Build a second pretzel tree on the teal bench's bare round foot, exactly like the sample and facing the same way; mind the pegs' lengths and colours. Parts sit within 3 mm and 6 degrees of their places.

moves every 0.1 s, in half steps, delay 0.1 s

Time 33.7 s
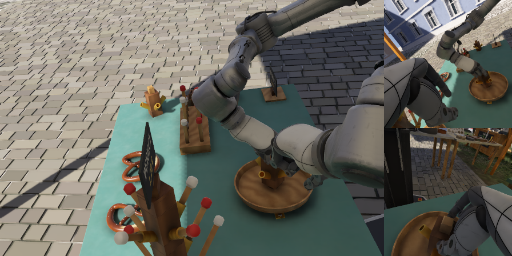C533 R532659452525593527571501429024t514522634i517576635m507549568r489546560e536605533 L532611378500596530550526417012t515469634i516429636m507453580r489456571e623562311

R503514501t502521495e500502496
R502510504t501516497i501484496
Rt500505499i500495499
R502500504t500499500i501500500
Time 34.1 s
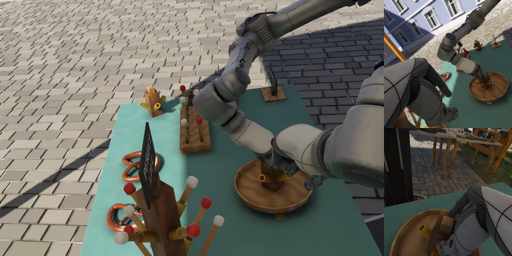C533 R532662452525593527571501429025t514522634i517576635m507549568r489546560e536606532 L532611378500596530550526417012t515469634i516429636m507453580r489456571e623562311

Ri501500500
Rt500499500i500501500
hold
Rt500497500i500503500
Rt499494500i500508500m500499504r500499503
Rt499494500i500509500m500499506r500498506
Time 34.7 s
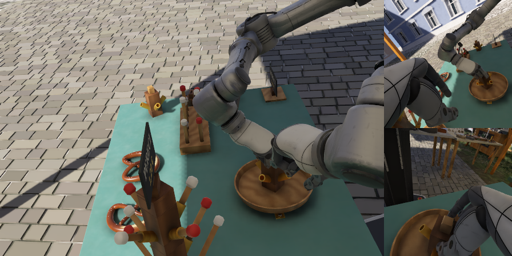C533 R532662452525593527571501429029t513519634i517579636m507549568r489546560e536606532 L532611378500596530550526417012t515469634i516429636m507453580r489456571e623562311

Rt500497500m500500506r500497507
Rm500500507r500498507
Rm500500506
R503496501m500499505r500500503
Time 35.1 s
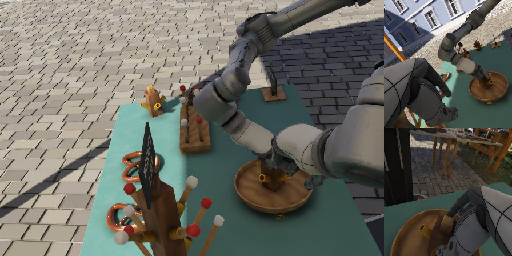C533 R532662452525593527571501429038t513514634i517588636m507548575r489543568e536606532 L532611378500596530550526417012t515469634i516429636m507453580r489456571e623562311

R503482501
R501464502
R501446502
R499438507498502501500i500498500r500500501
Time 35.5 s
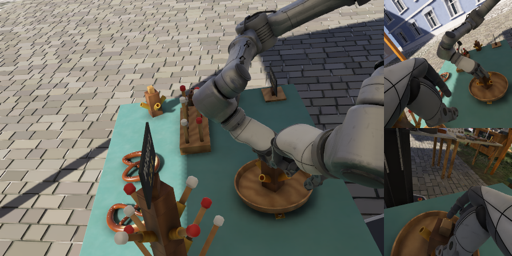C533 R532659452525593527571501429037t513514634i517588636m507547580r489543571e536605533 L532611378500596530550526417012t515469634i516429636m507453580r489456571e623562311

R484442530497506504500t501503500i500495500
R466454557497512508500t501507500i499492500
R452466579496516511500t502510500i500490500
R445476592495518512500t502509500i500495500
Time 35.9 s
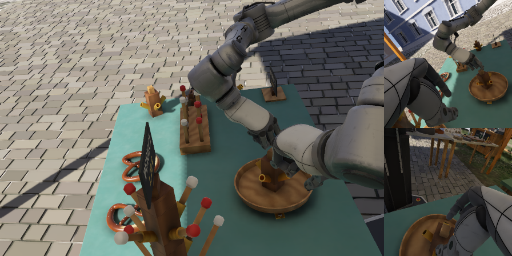C533 R528647458523594524568503426032t513517634i516583636m507547580r489543572e535599540 L532611378500595530550526417012t515469634i516429636m507453580r489456571e623562311

R441484598493518512500t500503500i500498500e522472581
R443490597493518512500t500502500i501493499r500500499
R442490595493518512500t500498500i500498500r500501500
R442492595495518512500t500502500i499498500
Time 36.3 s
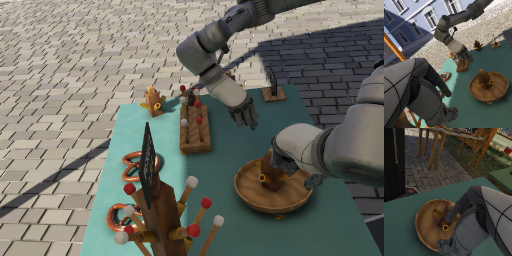C533 R516644477517597517557504418021t514524634i517576635m507547580r489543571e540593558 L532611378500596530550526417012t515469634i516429636m507453580r489456571e623561311

R439492594495518512500t500504499i500497499
R442492595493518512500t501512498i501489497m500500497r500500497
R444492594493518512500t500501500i500501500m499500500r500499500
R443494593493520512500t500501500i500500501r500499500
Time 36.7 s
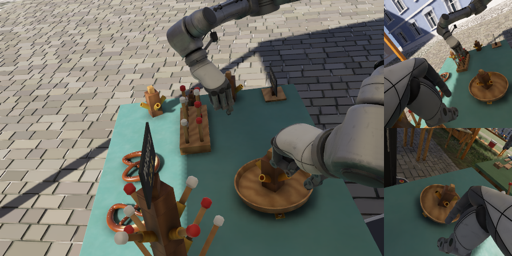C533 R503642496511599510545504411013t515529633i517570634m507547579r489544571e547590571 L532611378500596530550526417012t515469634i516429636m507453580r489456571e623562311

R445496592492518511500t499495501i499506501e524484535
R446500589492518511500r500500501
R450506580494516510500
R458514569495514507500
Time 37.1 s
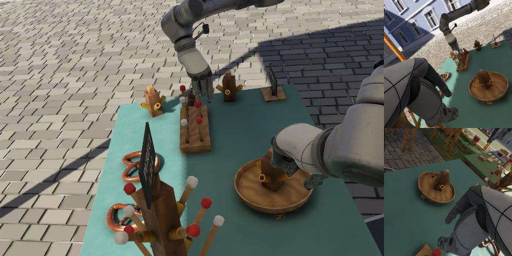C533 R491642515504600503533501405017t515527634i517573635m506547580r489543571e552587579 L532611379500596530550525417012t515469634i516429636m507453580r489456571e623562311

R475522544496510506500
R489524519
R499514503
hold
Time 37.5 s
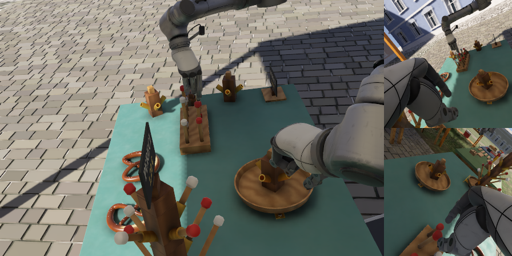C533 R484646525500600499525499403018t515526634i517574635m506547580r489543572e554588581 L532611379500596529550525417012t515469634i516429636m507453580r489456571e623562311

hold
hold
R503514501
R503528501
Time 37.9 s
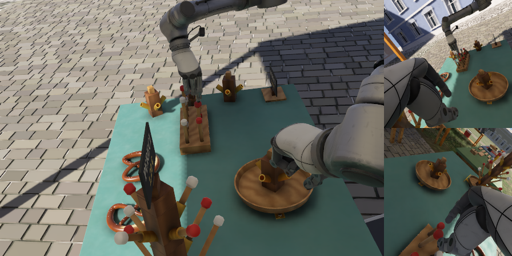C533 R484647525500600500526500403018t515526634i517574635m506547580r489543572e555589581 L532611379500596529550525417012t515469634i516429636m507453580r489456571e623562311

R502534499
R500528500
R502518499
hold
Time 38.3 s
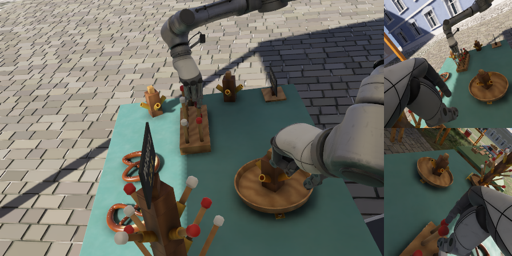C533 R484653525500600500526500403018t515526634i517574635m506547580r489543572e554592580 L532611379500596529550525417012t515469634i516429636m507453580r489456571e623562311

hold
Rt500502500
Rt501505500i500497500
hold
Rt501504500
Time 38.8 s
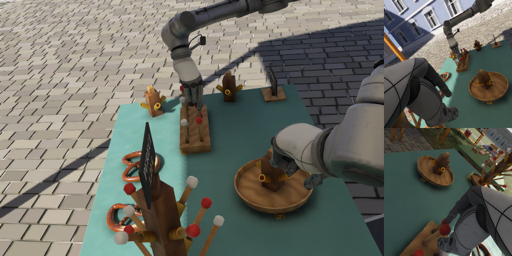C533 R484654525500600500526500403016t515528634i517574635m506547580r489543572e555592580 L532611379500596529550525417012t515469634i516429636m507453580r489456571e623562311

Rt501503500i500497500
Rt500503500
Rt500503500i499497500
Rt501503500i500497500
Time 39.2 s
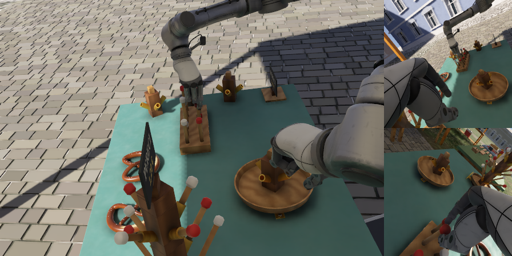C533 R484654525500600500526500403009t516533634i517570635m506547580r489543572e555592580 L532611379500596529550525417012t515469634i516429636m507453580r489456571e623562311

Rt500503500i500497500
Rt500503500i500496500
Rt500503499i500496499r500500499
Rt500508497i501491497m500500497r500500497
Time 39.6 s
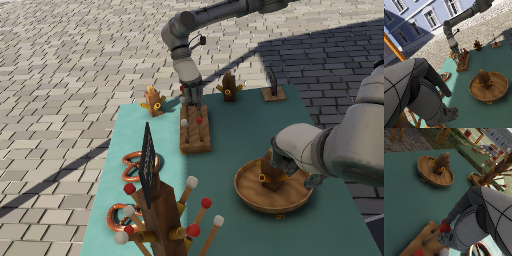C533 R484654525500600500526500403006t516535634i516568636m506547580r489543572e555592580 L532611379500596529550525417012t515469634i516429636m507453580r489456571e623562311

R503496501t501513496i502487496
R503480501t501513496i502489496m501500496r500500497
R502462499t501513496i502488496m500500497r500500497
R504444498t501513496m500500497r500500497e493472504
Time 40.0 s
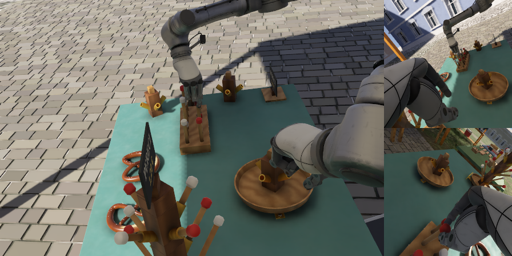C533 R484652525500600500526500403005t516536634i517567635m507547576r489543568e555592580 L532611379500596529550525417012t515469634i516429636m507453580r489456571e623562311

R510436497499500498500t501513496m500500497r500500497e494468505
R537436493491500491500t501513496m500500497r500501497e509472518
R566442485482500482500t501513496m500500497r500501497
R587446482477500476500t501513496m500500497r500501497
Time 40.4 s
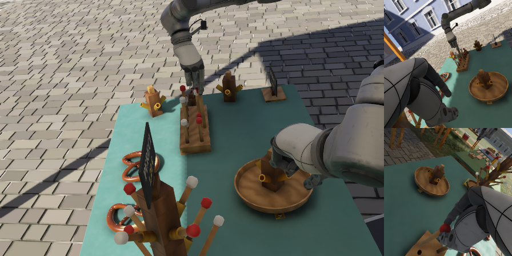C533 R489640523504600496526495403005t516536634i517567635m507547572r489544564e556585583 L532611379500596530550525417012t515469634i516429636m507453580r489456571e623562311

R594450478475498472500t501513496m500500497
R587458473473498471500t501513496m500501497r500501498
R572466465472500469500t501513496
R546482453471500468500t501513496m500501499r500502499
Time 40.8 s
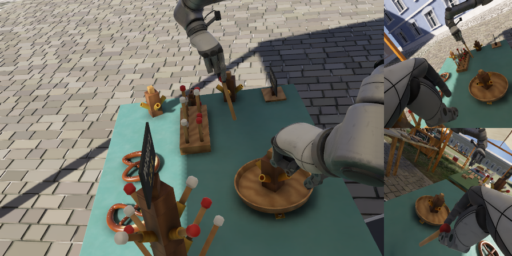C533 R507630518521596479523474406005t516536634i517567635m507548568r489545561e563583591 L532611379500596530550525417012t515469634i516429636m507453580r489456571e623562311

R520498441469498468500t501513496
R488518430470498470500t501513496e458564441
R464532422473500471500t501513496e443570416
R453542418473500473500t501513496e436572398
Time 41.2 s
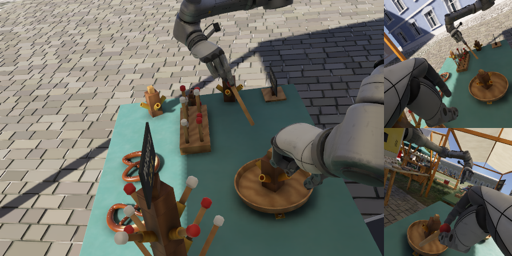C533 R510630505540583461516451414005t516536634i517567635m507548568r489547560e560592585 L532611379500596529550525417012t515469634i516429636m507453580r489456571e623562311

R452548416474500475500t501513496e440568387
R468552420479500479500t501513496
R485552429486500485500
R502540450492502493500
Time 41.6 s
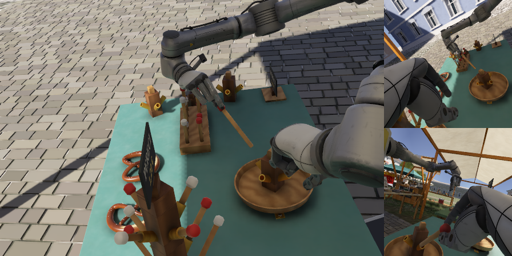C533 R501640487554566448506435424005t516536634i517567635m507548568r489547560e549605565 L531611379500596529550525417012t515469634i516429636m507453580r489456571e623562311

R511526472
R511512490
hold
hold
